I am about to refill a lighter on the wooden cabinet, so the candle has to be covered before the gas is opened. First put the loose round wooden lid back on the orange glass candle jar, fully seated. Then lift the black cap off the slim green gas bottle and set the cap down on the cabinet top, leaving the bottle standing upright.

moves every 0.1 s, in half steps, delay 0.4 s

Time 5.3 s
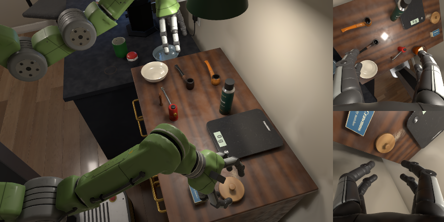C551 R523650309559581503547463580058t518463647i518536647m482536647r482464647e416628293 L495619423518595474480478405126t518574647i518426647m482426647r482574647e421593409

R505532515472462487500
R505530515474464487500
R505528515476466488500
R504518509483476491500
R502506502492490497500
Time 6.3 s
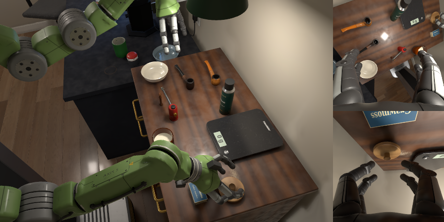C551 R527664316570571508488500599058t518463647i518537647m482537647r482463647e409634292 L495619423518595474480478405126t518574647i518426647m482426647r482574647e421593409

hold
R496496497
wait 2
R500502500i500499500m500499500r500501500
R506510499t500506500i500494500m500494500r500506500
R513520498t500512500i500488500m500488500r500512500
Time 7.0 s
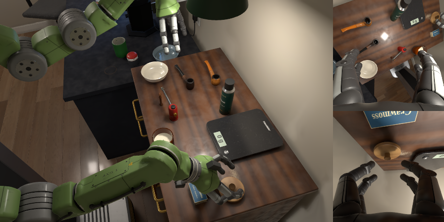C551 R527664316570571508488500599058t518463647i518537647m482537647r482463647e409634292 L495619423518595474480478405126t518574647i518426647m482426647r482574647e421593409

R516526499t500512500i500488500m500488500r500512500
R516526499t500512500i500487500m500487500r500513500
R513520498t500512500i500487500m500487500r500513500
R509514497t500512500i500487500m500487500r500513500
Rt500503499i500495498m500495498r500505498
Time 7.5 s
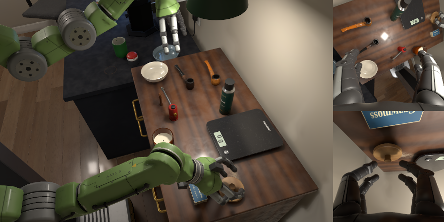C551 R529667316570571508488500599043t518471647i518529647m482529647r482471647e410634292 L495619423518595474480478405126t518574647i518426647m482426647r482574647e421593409

Rt500507497i500489496m500490496r500510496
Rt500511495i500483492m500485493r500515493
Rt500514495i500481492m500483493r500517493
hold
Rt500513495i500481492
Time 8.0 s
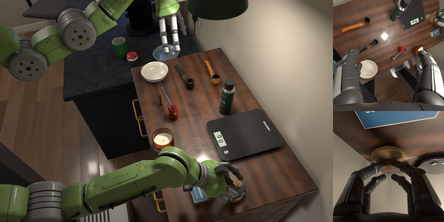C551 R532671316571570508488500599017t518483647i518516647m482514646r482486646e413635293 L495619423518595474480478405126t518574647i518426647m482426647r482574647e421593409

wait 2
R486486508500496500500
R474468520500492500500
R462446530500490498500t500509497i500487496m500496499r500504499
R453434538500488500500t500510496i500485495m500494498r500506498
R446426543500486500500t500512495i500483493m500492496r500508496
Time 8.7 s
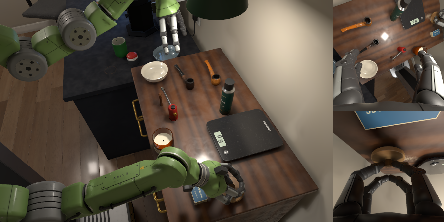C551 R531671316570571508488500599013t518485646i518514646m482506643r482494643e413635293 L495619423518595474480478405126t518574647i518426647m482426647r482574647e421593409

R443426547500484500500t500514494i500481492m500489495r500511495
R436438553502482500500
R429456558502482500500m500490495r500510495
R424478562500480502500
R421494565500478502500
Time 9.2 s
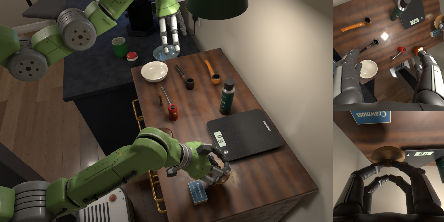C551 R519655326570570516477500597013t518485646i518514646m482506643r482494643e406633293 L495619423518595474480478405126t518574647i518426647m482426647r482574647e421593409

R419502567500476500500
R419504567502478500500e469498482
R426504562502480500500e477496484
R436504553502482500500e484498487
R448504541502484500500e490502490
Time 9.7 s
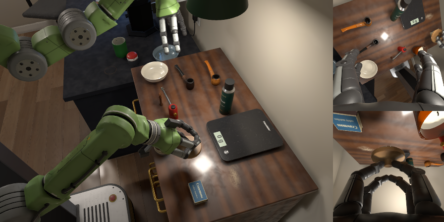C551 R499647343565570528460501592013t518485646i518514646m482506643r482494643e397632291 L495619423518595474480478405126t518574647i518426647m482426647r482574647e421593409

R463502528500488500500e493500493
R479500515t500511496i500484494m500493497r500507497
Rt500507497i500490496m500498499r500502499
Rt500506498i500492498m500501500r500499500
hold
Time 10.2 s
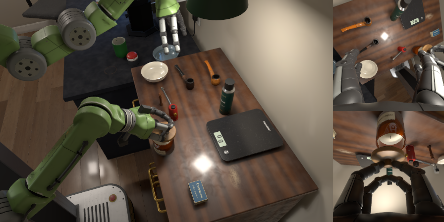C551 R482649358560570539446500584013t518485646i518514646m482506643r482494643e390632286 L495619423518595474480478405126t518574647i518426647m482426647r482574647e421593409

R498500498m500499500r500501500
R499506496
R497510495
R497510495
R498508498
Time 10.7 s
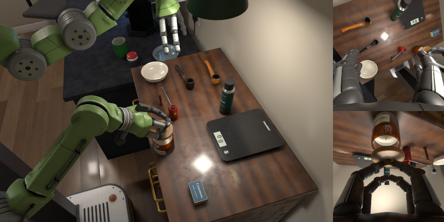C551 R481649359559570539444500583014t518485647i518515647m482507644r482493644e390632286 L495619423518595474480478405126t518574647i518426647m482426647r482574647e421593409

hold
hold
hold
R499508496504500501500
R497518491506500499500
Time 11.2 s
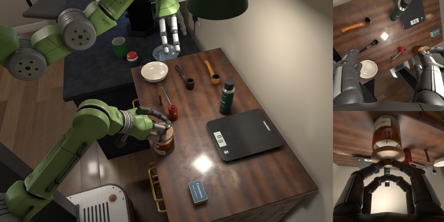C551 R481651359559570539444500583014t518485647i518515647m482507644r482493644e389632285 L495619423518595474480478405126t518574647i518426647m482426647r482574647e421593409

R499518494
R498514498
R498512498
R496514497t500509496i500490496m500497498r500503498
R496520499t500510495i500488495m500495497r500505497
R496524499t500512495i500486495m500493497r500507497
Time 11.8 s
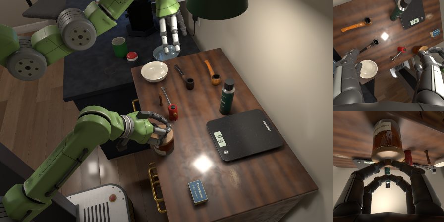C551 R481654358559569541444498583014t518485647i518515647m482507644r482493644e387633284 L495619423518595474480478405126t518574647i518426647m482426647r482574647e421593409

R496526497t500514494i500485494m500492496r500508496
R496524497i500483493m500490496r500510496
R496516497t500515494i500482492m500490495r500510495
R496510497
R496504497i500482493
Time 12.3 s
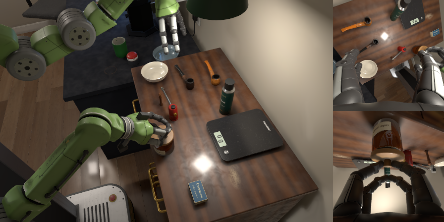C551 R481655358560568542444498583014t519484646i518513645m482506643r482494643e387634283 L495619423518595474480478405126t518574647i518426647m482426647r482574647e421593409

R496498497
L496498497
hold
Rt500512495i500483493m500492496r500508496
Rt500513495i500481492m500490495r500510495
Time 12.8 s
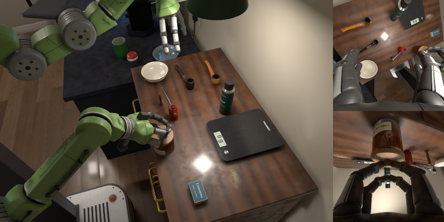C551 R481655358560569542445498583013t519484646i518513645m482506643r482494643e387634284 L495619423518595474480478405126t518574647i518426647m482426647r482574647e421593409

Rt500510497i500486495m500495498r500505498
R496494499501500494500t500506498i500492497m500501500r500499500
R494488499500500490500
R494484499500500486500
R496482499501500484500m500499500r500501500
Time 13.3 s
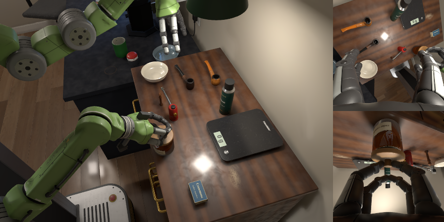C551 R481655358559569541444498583013t519485646i518514646m482506643r482494643e387633284 L495619423518595474480478405126t518574647i518426647m482426647r482574647e421593409

R496488499
R498498500
R498506500
R498508500
R498506498
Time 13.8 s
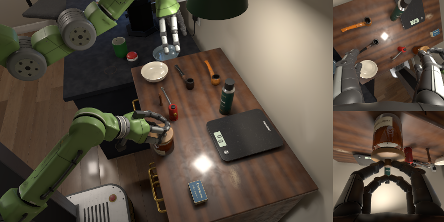C551 R480652358566563542444503583014t519484647i518514646m482507643r482493644e385634281 L495619423518595474480478405126t518574647i518426647m482426647r482574647e421593409

hold
hold
hold
R498500498
R498502498
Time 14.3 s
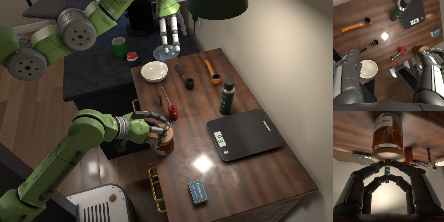C551 R480653358566562542445504583014t519484647i518514646m482507644r482493644e384634281 L495619423518595474480478405126t518574647i518426647m482426647r482574647e421593409

R498504498
R498506498
R496506497
R496506497
R498506498
R500508500
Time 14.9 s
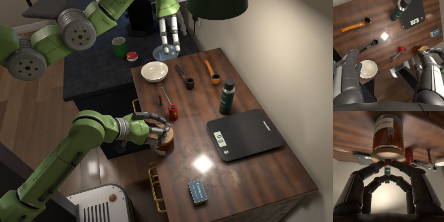C551 R480653358566562542444504583014t519484647i518514646m482507644r482493644e384634280 L495619423518595474480478405126t518574647i518426647m482426647r482574647e421593409

R500510500
R498514498i500490496m500498499r500502499
R498518498t500508497i500488496m500496498r500504498
R500518498t500510496i500486495m500494497r500506497
R500518498t500511496i500485495m500492497r500508497
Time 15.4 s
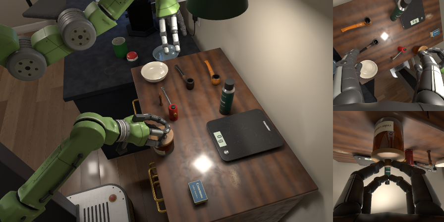C551 R480655358567562542444504583014t519484647i518514646m482507644r482493644e384635280 L495619423518595474480478405126t518574647i518426647m482426647r482574647e421593409

Rt500513495i500483493m500491496r500509496
Rt500514494i500481492m500490495r500510495
Rm500490495r500510495
hold
R499510496
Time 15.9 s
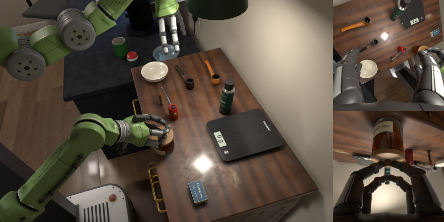C551 R480656358567561542445503583014t518484646i518514645m482506643r482494643e384635280 L494619423518595474480478405126t518574647i518426647m482426647r482574647e421593409

R497502495
R496496497
R496492497
R496490497t500511496i500484494m500493497r500507497
Rt500510497i500486495m500495498r500505498
Rt500511496i500484494m500493497r500507497
Rt500513494i500482492m500491495r500509495
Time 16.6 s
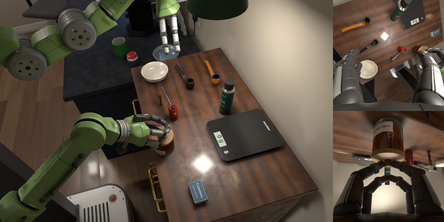C551 R480656358566562542445503583013t518485646i518513645m482506643r482494643e384635280 L495619423518595474480478405126t518574647i518426647m482426647r482574647e421593409

Rt500514494i500481492m500490495r500510495
hold
R498498498
hold
hold
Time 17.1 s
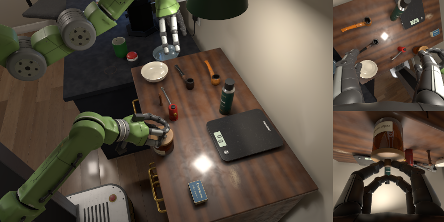C551 R480655358566562542445504583013t518484647i518513646m482506643r482494643e384634280 L495619423518595474480478405126t518574647i518426647m482426647r482574647e421593409

hold
R498502500t500508497i500488495m500494497r500506497 L499500496511516496500t500495500i500505500m500505500r500495500
R498506500t500501500i500498500m500499500r500501500 L501502492519534493500t500490500i500510500m500510500r500490500
Rt500499500i500501500m500501500r500499500 L502504488523542494500t500488500i500512500m500512500r500488500
R498496498t500499500i500502500m500501500r500499500 L502504488526544492500t500490500i500511500m500511500r500489500
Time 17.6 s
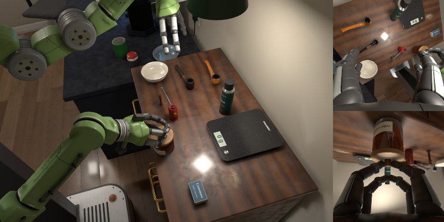C551 R480655358566562542444504583013t518484647i518513646m482506643r482494643e384634280 L495619423518595474480478405126t518574647i518426647m482426647r482574647e421593409

R508480503t500498500i500502500m500502500r500498500 L502504488526544492500t500493500i500511500m500511500r500489500
R520464512t500498500i500502500m500502500r500498500 L504502489526542492500t500495500i500511500m500511500r500489500
R538458525500500498500t500493499i500507500m500511501r500489501 L504504489528544491500t500495500i500511500m500511500r500489500
R554456536t500488499i500513500m500518502r500482502 L502504490528544491500t500494500i500511500m500511500r500489500
R564470542500500498500t500484500i500517501m500523503r500477503 L502504490526544492500t500493500i500504500m500504500r500496500
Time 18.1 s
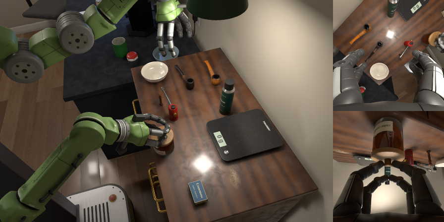C551 R480655358566562542444504583017t518482647i518516646m482507644r482493644e384635280 L496620422518598487449498414104t518560647i518440647m482440647r482560647e420593405

R569486545502500498500t500483500i500519500m500523502r500477502 L502504490526544492500t500492500i500504500m500504500r500496500
R573496546502502498500t500483500i500519500m500522501r500478501 L502506490526542492500t500497500i500501500m500501500r500499500
R573500546503502496500t500486500i500516500m500518500r500482500 L502504488526542492500t500497500i500512499m500512499r500488499e481516480
R571502545i500511500m500512500r500488500 L500504490526544492500t500501500i500502500m500502500r500498500e477514482
R571504545503502494500e557484543 L500504490526544492500t500499500i500501500m500501500r500499500
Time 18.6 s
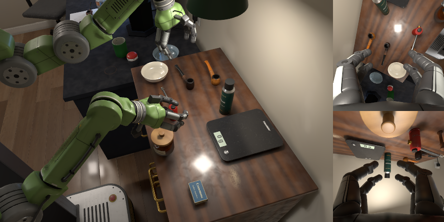C551 R494645367567561542445504583046t518468647i518530647m482527646r482473646e396634291 L497621419523597504419521446081t518551647i518454647m482454647r482546647e418596399

R566510542506504489500e543486534 L502504490526544492500t500496500i500496500m500496500r500504500
R556518537511506484500 L502504490526544492500
R539526523513506482500 L500506490526544492500i500498500m500498500r500502500
R522526512516508478500 L500504490526544490500
R513528506516508478500 L500504490526544490500
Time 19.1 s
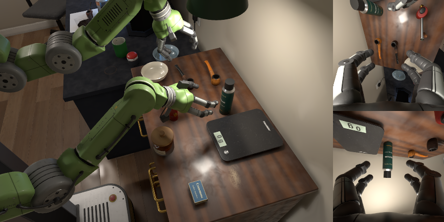C551 R515646380570557542446504584081t518451647i518548647m482548647r482452647e413631305 L499623417534593515407536491073t518548647i518458647m482458647r482542647e411601394

R511528508514508478500 L502504488526544492500
R511528508514508478500 L509506485526542492500
R509526508514506480500 L519510483526544492500
R503516505508504487500 L533512475526544492500
L544510467526544490500
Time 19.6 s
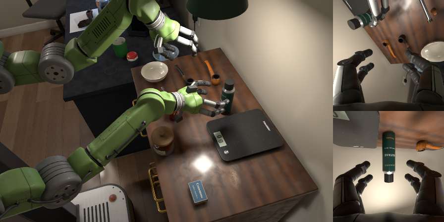C551 R525652386582539543453502588082t518451647i518549647m482548647r482452647e416634308 L500624415549585520417539539071t518544647i518456647m482456647r482544647e404609391

R496500497 L554510459526544490500
L559512456526544490500
L561512456526544490500e523500494
L562512458526544490500e525496496
L560512458524544490500
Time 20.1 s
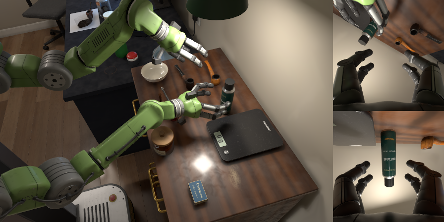C551 R527656387587526541457500590082t518451647i518549647m482548647r482452647e415638309 L509627409563576517444529578071t518544647i518456647m482456647r482544647e401614389

L558512458524542492500
L549508466520536491500
L537506474514528492500
L519502485507514495500
L503498494502504498500
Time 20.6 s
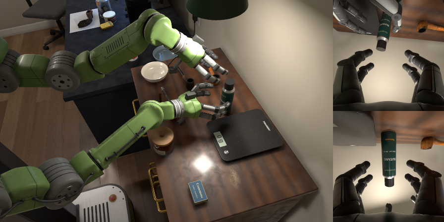C551 R527656387587526541457500590082t518451647i518549647m482548647r482452647e415637309 L529631396573568505487507599071t518544647i518456647m482456647r482544647e410614387

hold
hold
hold
hold
hold
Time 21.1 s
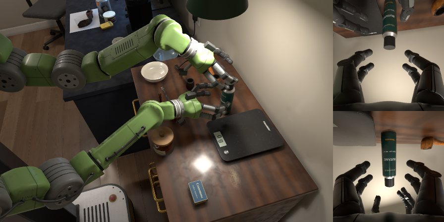C551 R527656387587526542457500590082t518451647i518549647m482548647r482452647e415637309 L535632392575566500500500600071t518544647i518456647m482456647r482544647e413613387

L496498499
hold
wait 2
R511504506t500507500i500495500m500495500r500505500
R526510513t500512500i500489500m500489500r500511500
R534510516502498500500t500512500i500488500m500488500r500512500
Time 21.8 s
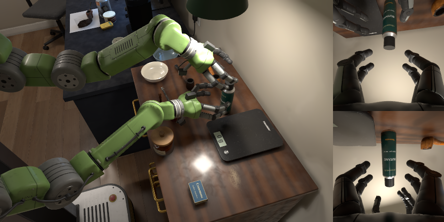C551 R527656387587526542457500590082t518451647i518549647m482548647r482452647e415637309 L534632392576566500500500600071t518544647i518456647m482456647r482544647e413613387

R534512516t500510500i500488500m500488500r500512500
R526508513t500511500i500488500m500488500r500512500
R517504507t500512500i500488500m500488500r500512500
R508500503t500508500i500492500m500492500r500508500
R500498500t500505498i500492498m500492498r500508498
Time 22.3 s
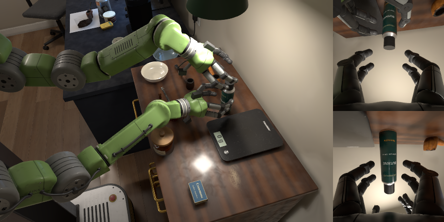C551 R534659391587526542456500590057t518464647i518537647m482537647r482463647e421635314 L534632392575566500500500600071t518544647i518456647m482456647r482544647e413613387

Rt500510496i500484495m500484495r500515495
Rt500517494i500475491m500475491r500524491
hold
hold
L507510497t500495500i500506500m500506500r500494500
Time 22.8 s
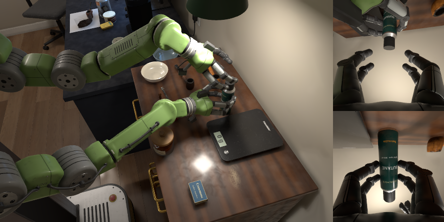C551 R537660392587526542456500590039t518473646i518528647m482528647r482473647e424634315 L534632392576566500500500600071t518544647i518456647m482456647r482544647e413613387

L514522499t500489500i500511500m500511500r500489500
L518526499t500488500i500512500m500512500r500488500
L518526499t500488500i500512500m500512500r500488500
L513522498t500487500i500512500m500512500r500488500
L509514497t500487500i500512500m500512500r500488500
